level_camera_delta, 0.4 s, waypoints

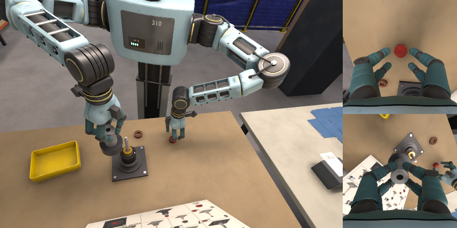R -135 414 299, 0 100 0, 48 0 88, 9, tips 19 -13 129, 19 13 130, -19 14 130, -19 -14 130. L 82 640 476, 0 100 0, 34 0 -94, 38, tips 19 27 131, 19 -27 131, -19 -27 131, -19 27 131. Base. Camera 1544, 8 73 68, 99 -11 0

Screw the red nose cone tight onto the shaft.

R520491528500500500491t498514494i503474485m503474485r502529483 L501500500500500500501t501500500i500501500m500499500r500500500 B500500500
